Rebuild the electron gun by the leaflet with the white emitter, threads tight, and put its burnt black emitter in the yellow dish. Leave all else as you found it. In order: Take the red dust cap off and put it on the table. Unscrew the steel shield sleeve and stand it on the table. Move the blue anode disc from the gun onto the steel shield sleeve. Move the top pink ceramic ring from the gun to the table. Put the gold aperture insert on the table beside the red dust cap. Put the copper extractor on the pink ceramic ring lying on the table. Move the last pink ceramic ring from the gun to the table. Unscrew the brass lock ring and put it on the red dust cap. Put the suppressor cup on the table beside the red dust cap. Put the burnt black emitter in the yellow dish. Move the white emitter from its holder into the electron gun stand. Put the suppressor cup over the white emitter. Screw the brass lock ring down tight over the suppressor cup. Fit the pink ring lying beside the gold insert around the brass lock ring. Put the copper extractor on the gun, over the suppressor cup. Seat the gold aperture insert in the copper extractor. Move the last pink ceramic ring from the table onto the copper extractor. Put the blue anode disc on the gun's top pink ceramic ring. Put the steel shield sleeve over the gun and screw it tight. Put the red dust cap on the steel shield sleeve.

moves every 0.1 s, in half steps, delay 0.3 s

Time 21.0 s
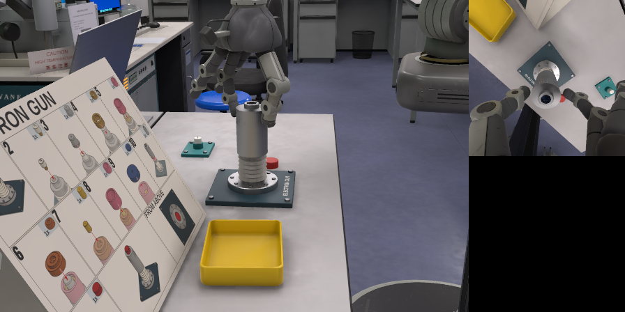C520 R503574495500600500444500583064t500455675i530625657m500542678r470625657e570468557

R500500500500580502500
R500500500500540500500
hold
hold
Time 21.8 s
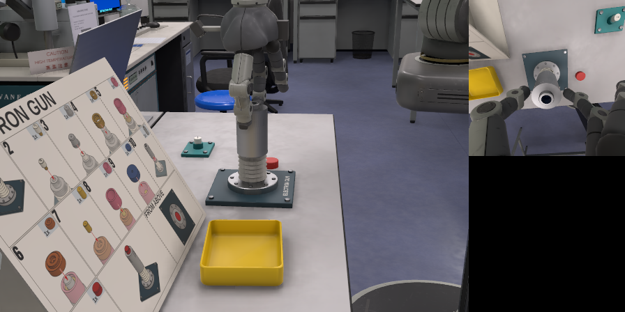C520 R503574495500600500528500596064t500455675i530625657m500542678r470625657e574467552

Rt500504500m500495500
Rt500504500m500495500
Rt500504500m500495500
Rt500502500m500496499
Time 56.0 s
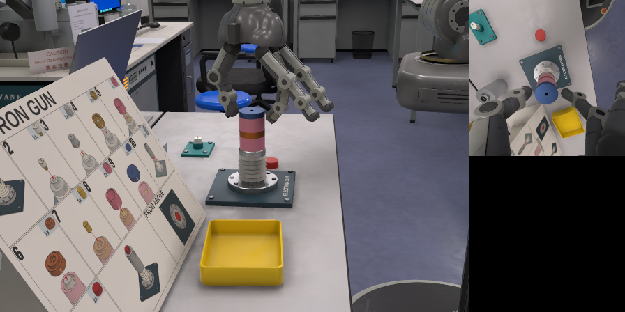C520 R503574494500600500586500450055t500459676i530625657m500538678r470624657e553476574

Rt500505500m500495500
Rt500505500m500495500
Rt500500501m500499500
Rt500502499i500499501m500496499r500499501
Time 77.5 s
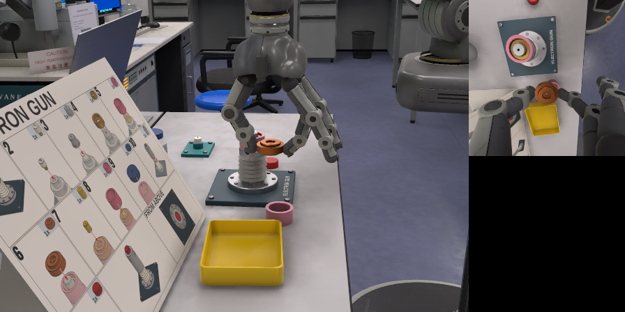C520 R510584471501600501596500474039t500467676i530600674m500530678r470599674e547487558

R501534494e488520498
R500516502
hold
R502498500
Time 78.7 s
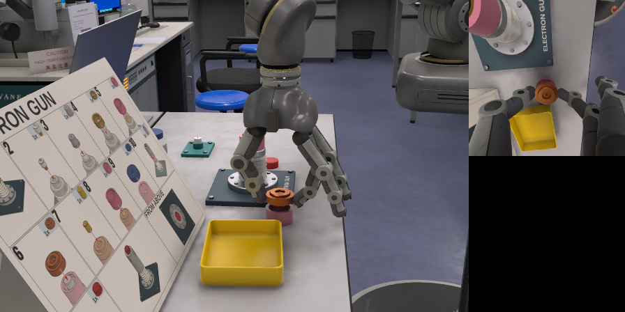C520 R513600463500600500596500474039t500467676i530599675m500530678r470596676e544496550

hold
hold
hold
R500500500t500505499i500499500m500493498r500499500
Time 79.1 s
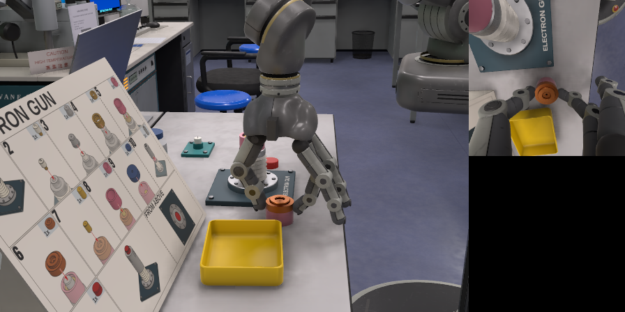C520 R513603462500600500596500474039t500467676i530599675m500530678r470596676e543498549

Rt500502500m500497500
Rt500499500i500501500m500501500r500501500
R500496500t500498500i500501500m500502500r500501500
R500484500t500496500m500503500
R500466502t500496500m500504500
R499446506t500495500i500512492m500506500r500514492
R498434514t500496500i500519488r500517490
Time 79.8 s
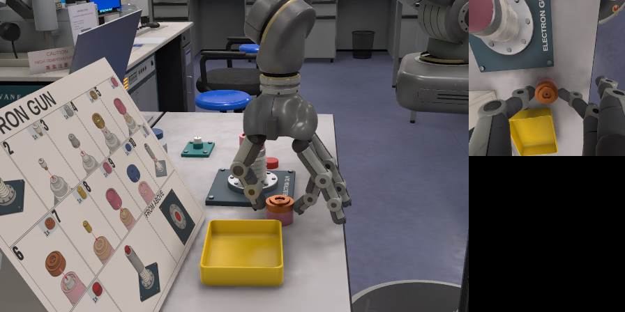C520 R513602462500600500596500474043t500465676i530599675m500532678r470596676e543498550

R490430533i500520487r500518489
R484432556i500514489r500516489
R479440573i500507494m500501500r500512491
R476448579i500505496r500508493
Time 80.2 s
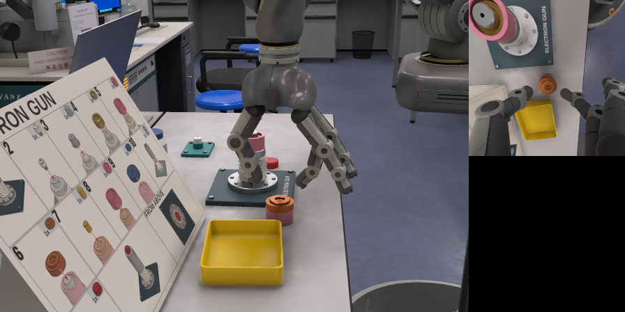C520 R512590465500600500597500474053t500461676i530613667m500537678r470609669e546492552

R473460583e511468565
R473474585i500505496r500502498e509474563
R479498571r500505496e506484548
R485522548r500505496
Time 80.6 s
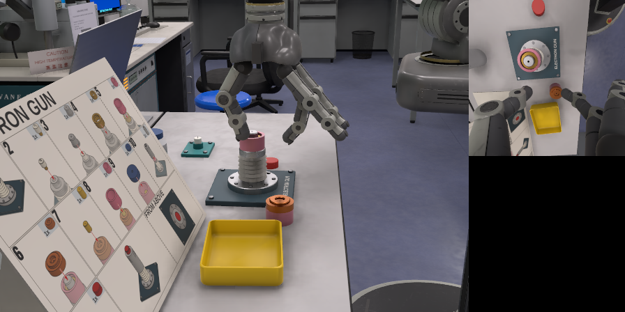C520 R507577481500600499597500474055t500460676i530621660m500538678r470622659e549482564

R492538525i500501499r500503497
R497544508i500502498
R500536500
R500526500r500503497
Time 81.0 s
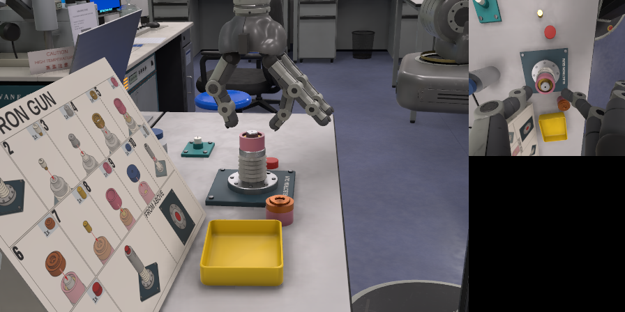C520 R503579494500600500596500474055t500460676i530623659m500538678r470625657e551478575

R502514502i500503497
hold
hold
hold
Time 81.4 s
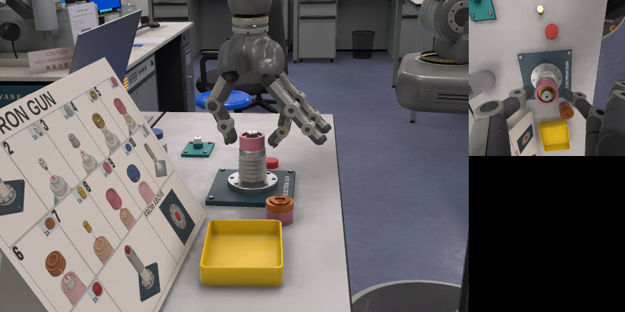C520 R503586495500600500596500474055t500460676i530622659m500538678r470622660e548481575

Rt500504500i500502498m500496500r500503498
Rt500505500m500495500
Rt500505500
Rt500505500i500503497m500495500
Rt500505500m500495500
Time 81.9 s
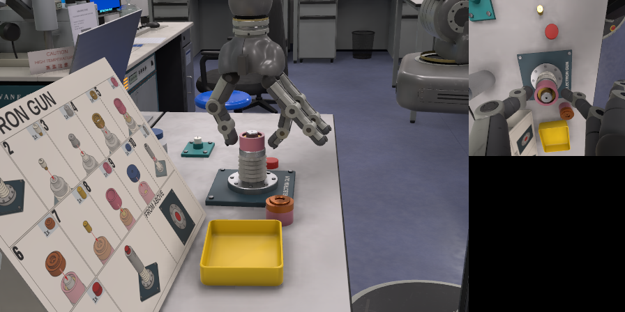C520 R503586495500600500596500474052t500461676i530622660m500537678r470623658e548481575

Rt500505500m500495500
Rt500501500m500499500
Rt500502499i500503497m500496499r500499501
R500500500t500505498i500499501m500491497r500494506
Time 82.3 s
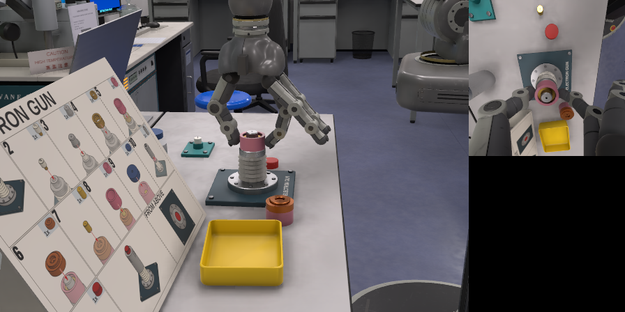C520 R503586495500600500596500474041t500467676i530621660m500531678r470625657e548481575

Rt500506498i500495504r500493506
R500498500t500506499i500492506m500491498r500492506
R500488500i500492506r500492506
R500476500i500492506r500492506
R500460500i500492505r500492505
R499448506i500495503r500492505
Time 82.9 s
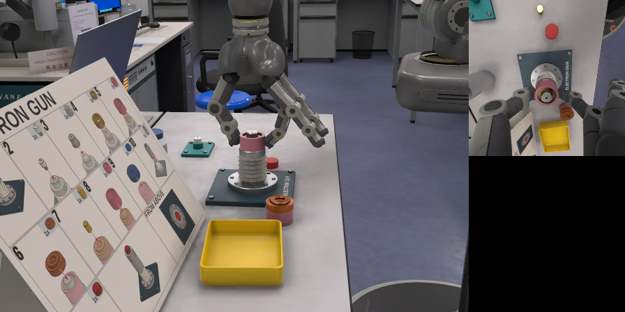C520 R503586495500600500596500474040t500467676i530616665m500530677r470618663e548481575

R498454532r500492505
R497472564i500496502r500492505
R493496586i500495503r500492505
R492516594e518484560
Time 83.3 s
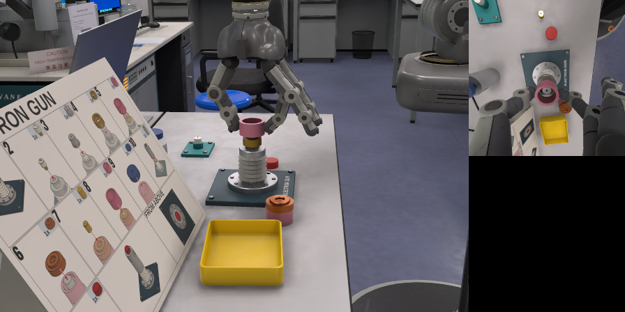C520 R503578495500600500596500474040t500467676i530606671m500530678r470608669e551478576

R494530592i500496502e514490559
R494536592
R492542590
R493546586i500498501
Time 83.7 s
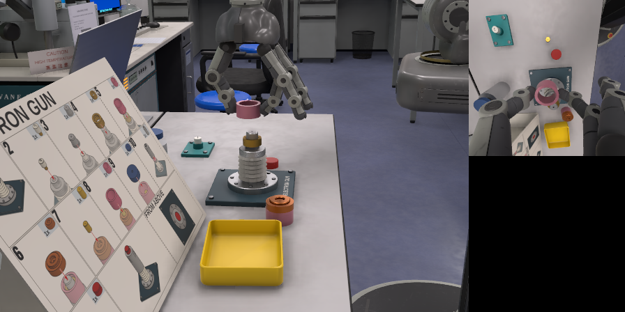C520 R502576512500600500596500474040t500467676i530602673m500530678r470599675e556473587

R494552582
R494556578
R496560566
R498558548
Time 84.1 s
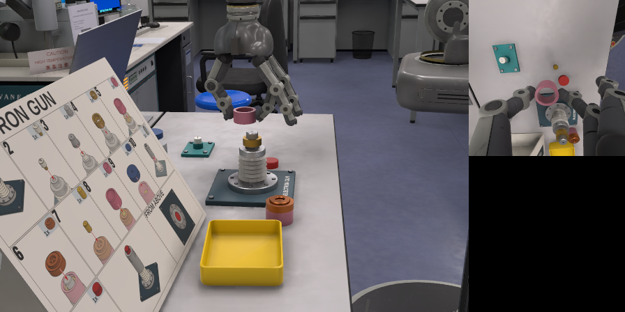C520 R500586532500600500597500474040t500467676i530599675m500530678r470598675e558472598

R497548528
R500534510
R500518502
R500504500
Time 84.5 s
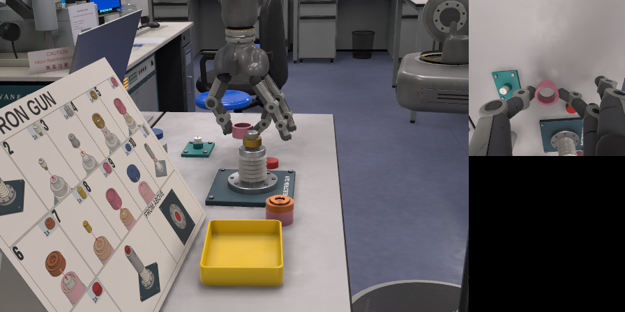C520 R499599546500600500597500474040t500467676i530598675m500530678r470598675e557475605

hold
hold
R500506500
R500512500
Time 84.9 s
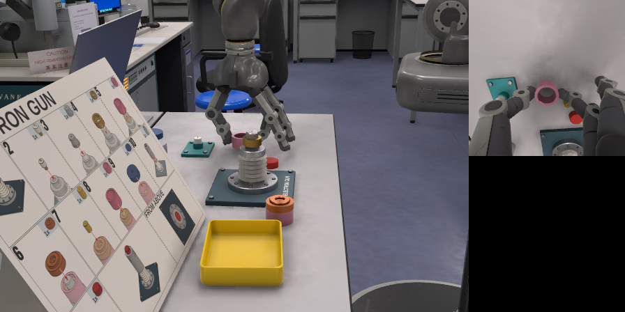C520 R499603548500600500596500474040t500467676i530598675m500530678r470598675e555477606

R500514500
R502512500
R502506500
hold
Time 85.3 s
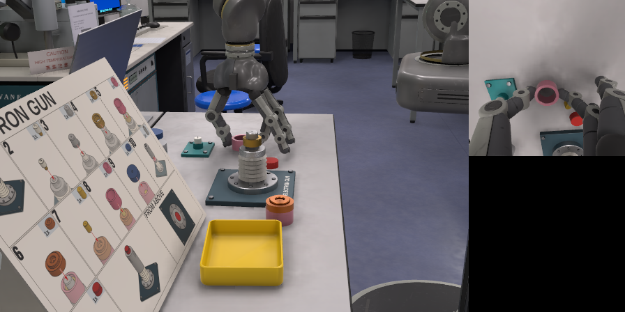C520 R499605548500600500596500474040t500467676i530598675m500530678r470598675e554477605

hold
Rt500503499m500496499
Rt500499500m500499500
Rt500498500m500502500
R500498500t500497500m500503500
R500484500t500496500m500504500
R500464500500502500500t500495500i500508496m500505500r500508496
R501444496500512500500i500515491r500515491
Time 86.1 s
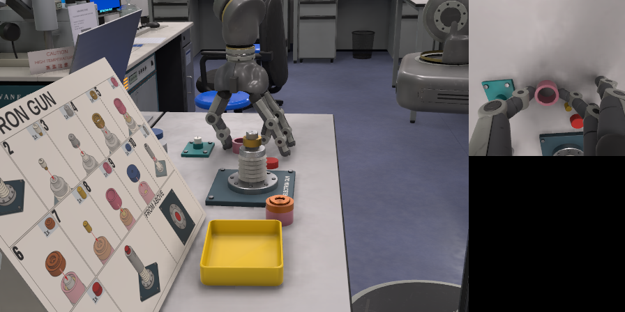C520 R499606548500600500596500474043t500466676i530598675m500532678r470598675e553478605

R500432488500530500500i500516490r500514491
R502434476500560500500i500513491r500510493
R504446464500586500500i500512491r500510492e524474466
R503458460500596500500i500510492r500511491
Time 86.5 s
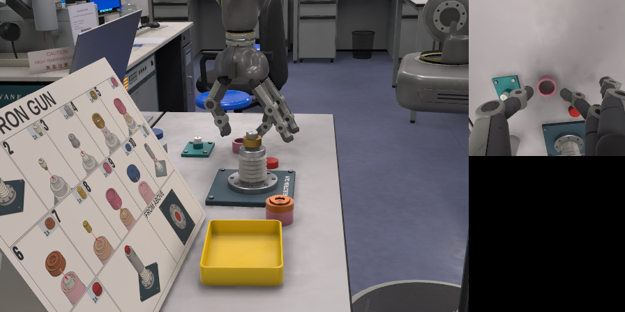C520 R499597547500600500594500467052t500461676i530608670m500537678r470608670e557474605

R501466460500598498500
R503470460500598498500r500506495
R503472460500598500500i500502498
R503474462500598500500
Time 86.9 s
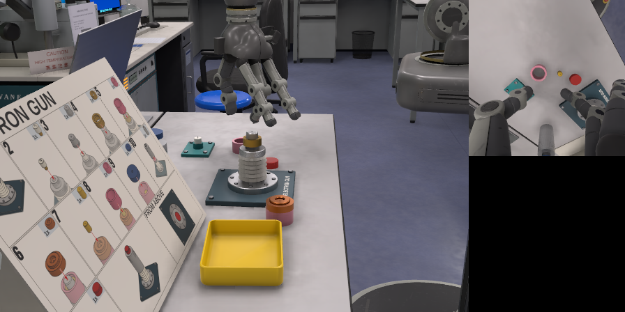C520 R500586539500600500555500416053t500461676i530622659m500537678r470621660e563468598

R505478462500598500500
R503480462500598500500i500502498
R503480460500598500500
R503482462500598500500
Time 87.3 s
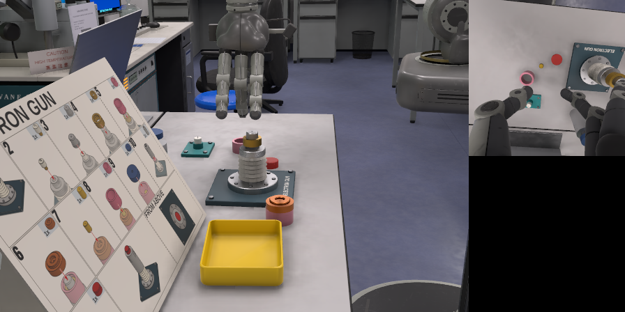C520 R500580531500600500481500402053t500461676i530623659m500537678r470625657e566465588

R503484462500598502500
R505486462500596502500
R505486462500594500500
R503488462498592500500e500502476
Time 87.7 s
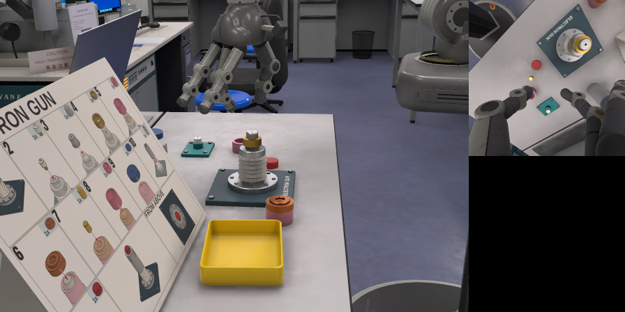C520 R501576522500600500418501443053t500461676i530623659m500537678r470625657e568464580

R501490462498592502500e500504476
R502492464500594500500
R505492462500594500500
R505496462500592500500
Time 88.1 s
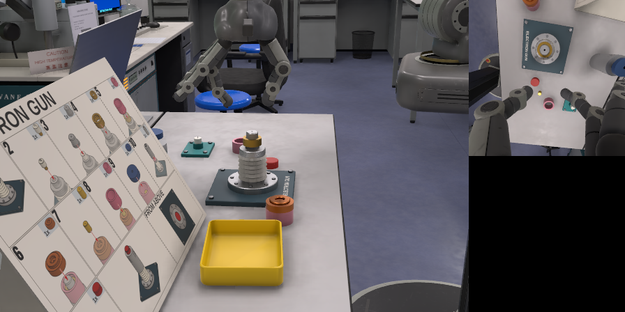C520 R501573513500600500401500512053t500461676i530623659m500537678r470625657e570464573

R502498464500592500500
R502500464500594502500
R503504462500594502500
R504514464500588500500
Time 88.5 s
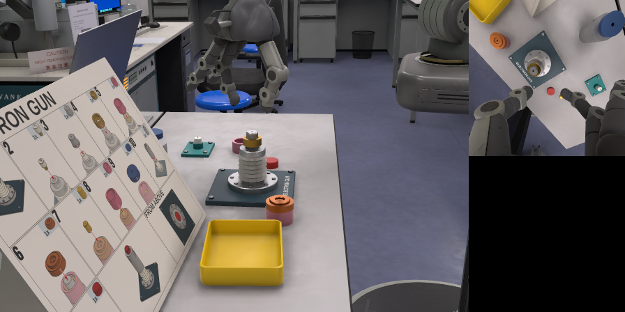C520 R502572505501600500434500575053t500461676i530623659m500537678r470625657e570465566

R502526468500580500500
R500540478500558502500
R502548490500524502500
R502546500500504500500
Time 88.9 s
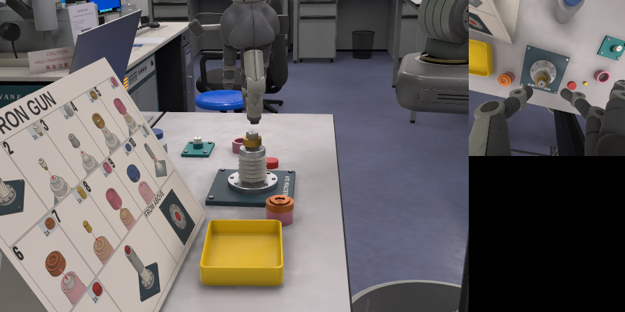C520 R503574497501600500499500600053t500461676i530623659m500537678r470625657e571467559

R500536502
R500522500
R502508500
hold
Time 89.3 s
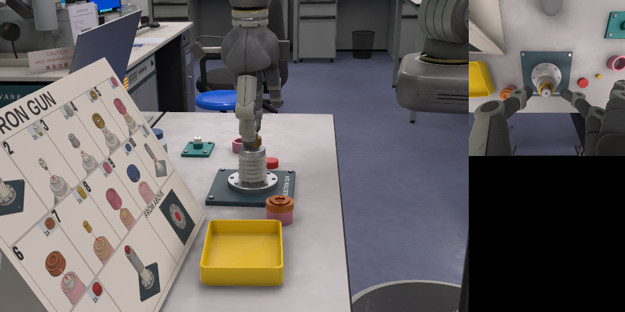C520 R503584495500600500517499598053t500461676i530623659m500537678r470625657e569470554

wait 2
Rt500505500i500502498m500495500
hold
Rt500505500m500495500
Rt500505500m500495500
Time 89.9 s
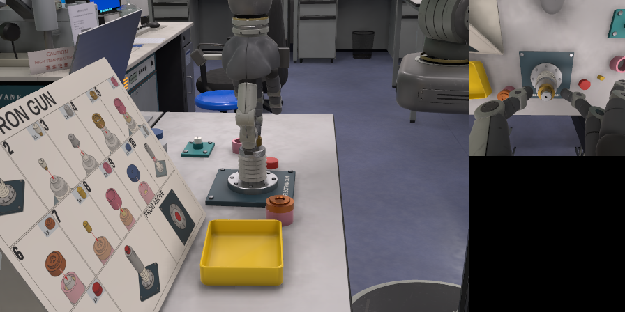C520 R503586495500600500517500599053t500461676i530623659m500537678r470625657e568470554

Rt500505500m500495500
Rt500505500m500495500
Rt500505500m500495500
Rt500505500m500495500
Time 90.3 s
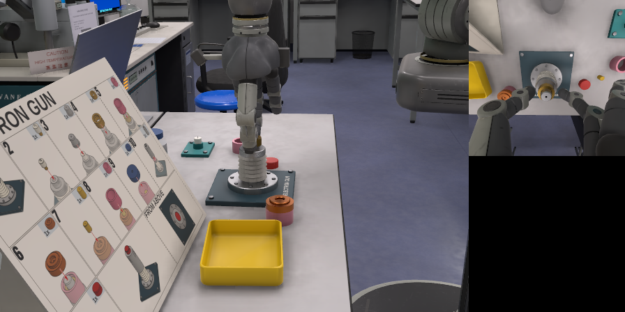C520 R503586495500600500517500599043t500466676i530622660m500532678r470625657e568470554

Rt500505500m500495500
Rt500499500m500495500
Rt500506498i500502498m500492497r500499501
Rt500517494i500499500m500476490r500496503
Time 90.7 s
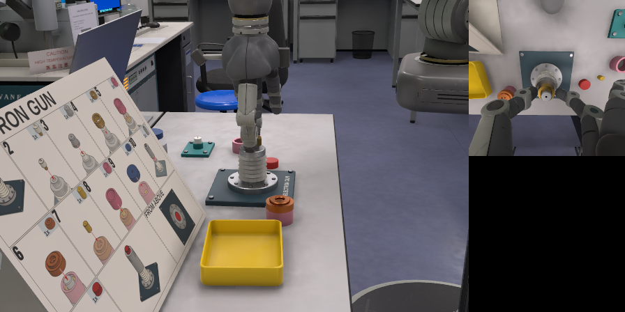C520 R503586495500600500517500599031t500471676i530622660m500526678r470625657e568470554

Rt500528489i500496503m500463481r500493506
Rt500530487i500493505m500460479r500493506
R498498502500486500500i500494504m500459479r500492506
R498498502500460500500i500496503r500492506
R498498502500442500500r500492506e487502518
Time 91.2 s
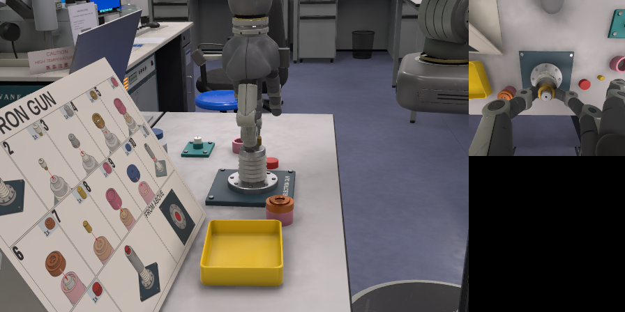C520 R503586495500600500517500599026t500473676i530617664m500523677r470621660e568471554

R498498502498436500500i500501499r500492505
R500498502498436500500r500492505
R500500500500436500500
R500500500500426500500r500494504
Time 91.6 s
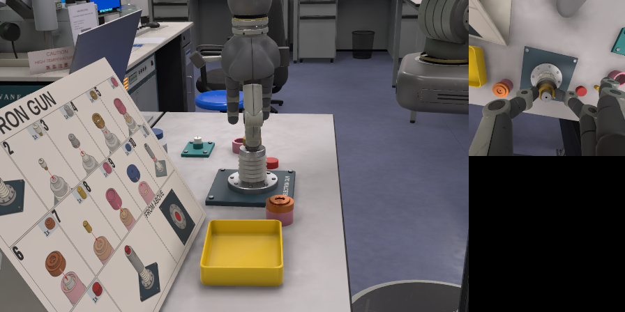C520 R503586495500600501491499600025t500474675i530608671m500522677r470612667e566471555

R500498502498410500500
R500498502500400500500
R500498502500398500500i500505497r500500499
R500498502500396500500
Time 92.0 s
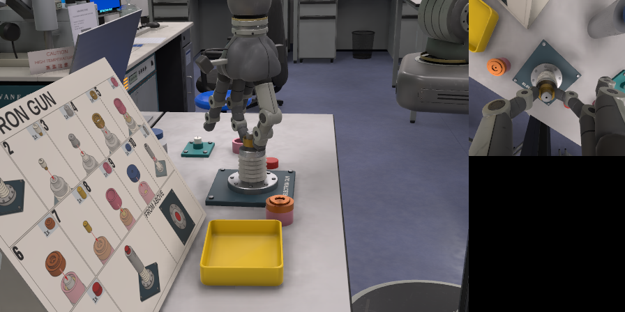C520 R503586495500600500443500582025t500474675i530603673m500522677r470604672e563472558

R500500500500396500500r500501499
R500500500500398498500r500496502e477512524
R500498502500398498500
R500498502500398498500
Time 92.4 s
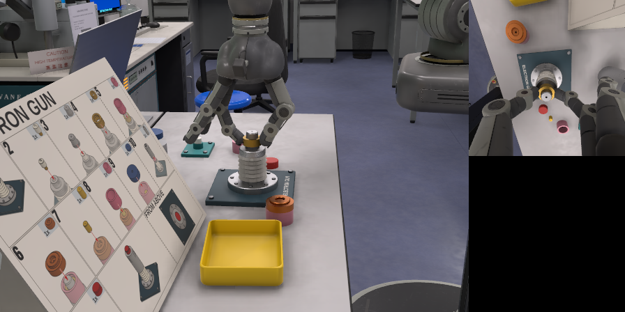C520 R503586494499600500401499517025t500474675i530606672m500522677r470601674e560473562

R500500500500398500500
R500500500500398500500r500498501
R500498502500398500500
R500500500500398498500
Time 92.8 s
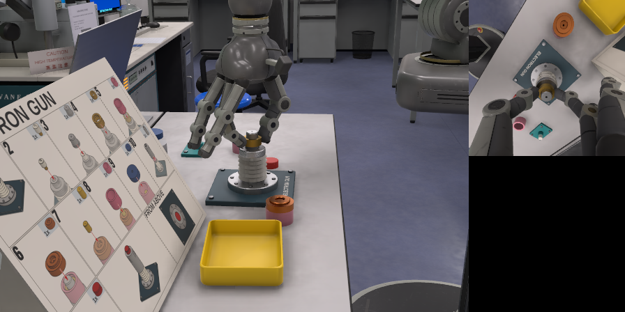C520 R503586494500600500419500441025t500474675i530608670m500522677r470598675e556475567

R500498500500396498500
R500498500500398500500e480516519
R500500500500402500500
R500500500502402500500
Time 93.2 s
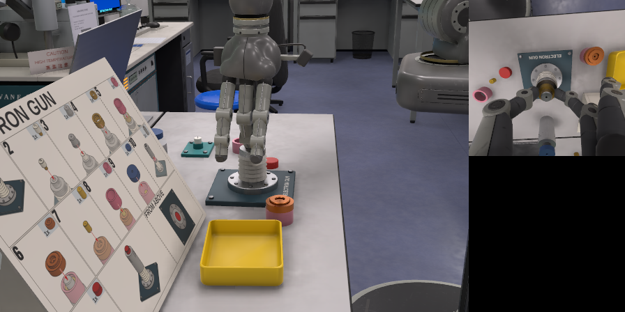C520 R503586494500600500485500401025t500474675i530608670m500522677r470596676e553477571

R500500500502402500500
R500498500500402500500
R500498500500402500500
R500500500500402500500e483514515
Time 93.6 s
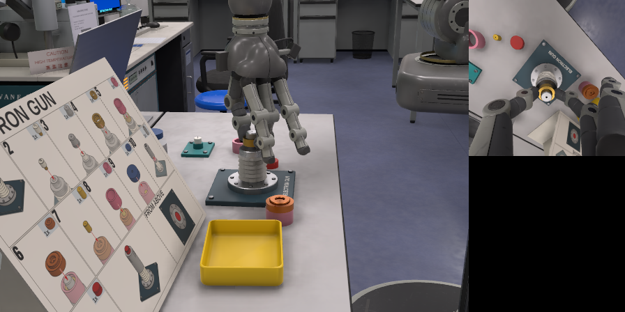C520 R503586494500600500559500419025t500474675i530608670m500522677r470596676e549480574

R500500500500402500500
R500500500500412500500
R500498500500448502500
hold
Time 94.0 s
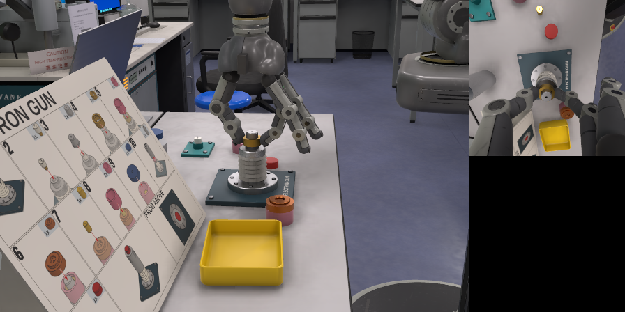C520 R503585495500600500598500482025t500474675i530608670m500523677r470596676e546483577

hold
Rt500527489m500461481r500499500
Rt500513496m500480493
Rt500499500m500499500r500501500
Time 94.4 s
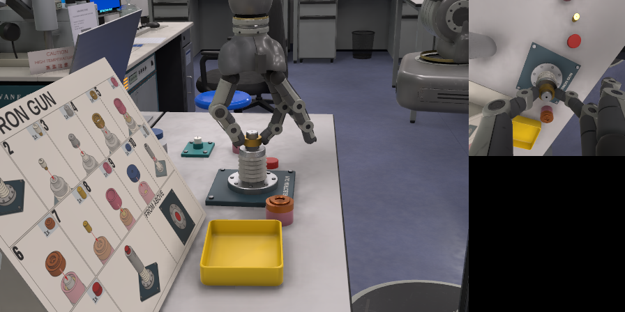C520 R503585495500600500597500525025t500474675i530608670m500523677r470596676e544484579

Rt500498500m500501500r500501500
R500500500500506500500t500497500m500502500
R500502500500542500500t500497500m500503500e527476474
R500500500500582500500e539464462
R502496498500598500500
R500498502500600500500i500505497m500502500r500508496
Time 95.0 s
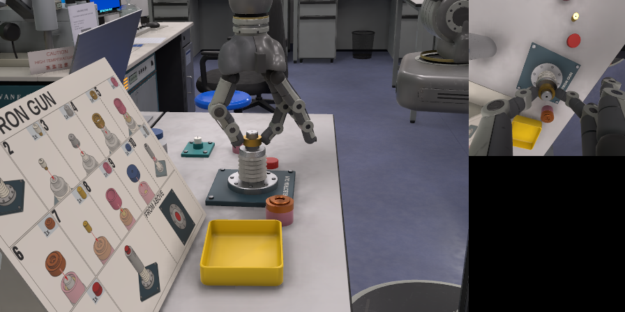C520 R503585495500600500598500522031t500471675i530608670m500525678r470596676e544484579

R498500502500600500500i500508494r500515491
R500500498500600500500t500499500i500506495m500502500r500520487
R500500498500600500500i500512491r500518487
R500500500500600500500i500511491r500514490
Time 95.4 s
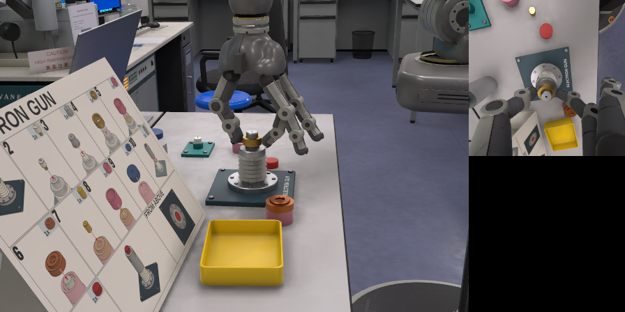C520 R503585495500600500589500454035t500469676i530608670m500528678r470598676e551478572

R500498502500600500500r500509493
R500498500500598500500i500505496
R498500500500598500500i500505496r500502498
R500500502500602500500i500505496
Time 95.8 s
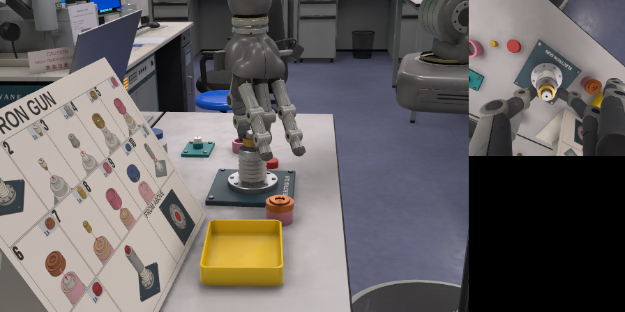C520 R503585494500600500531500405038t500468676i530616665m500529678r470619661e555476568

R502500502500604500500i500505495
R500498500500604500500
R500498500500604500500
R500500502500604500500
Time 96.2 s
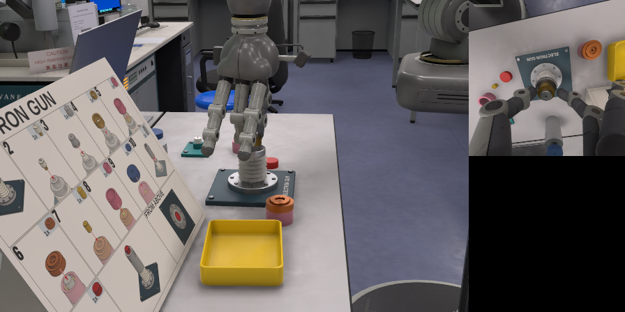C520 R503585494500600500455500411038t500468676i530621660m500530678r470624657e559474564

R500500502500604500500
R500500500500604500500
R502500500500604502500
R502500502500604502500
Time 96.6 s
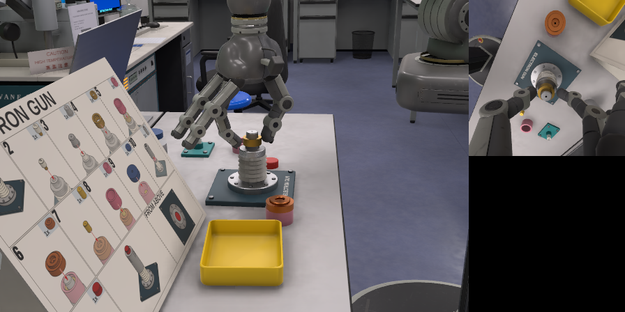C520 R503585495500600500404500471038t500468676i530624657m500530678r470624657e562472559

R502500502500604500500e513496486
R500500500500604500500
R500500500500604500500
R502498500500604500500
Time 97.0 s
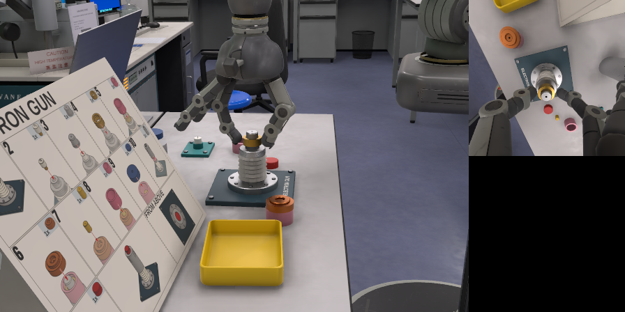C520 R503585495500600500413500550038t500468676i530625657m500530678r470625657e567471555

R502498500500604500500
R500500500500586500500
R500500500500546500500
hold
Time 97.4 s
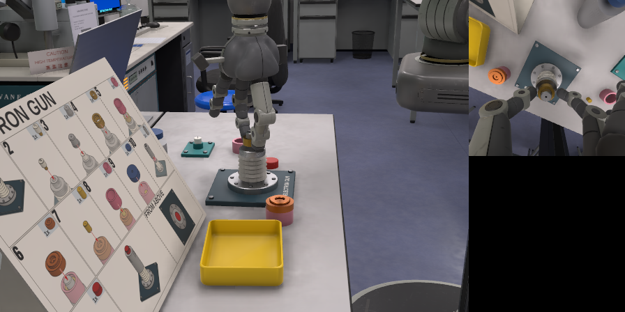C520 R503585495500600500477500597038t500468676i530625657m500530678r470625657e570470551

hold
Rt500502500m500498500
Rt500504500m500495500
hold
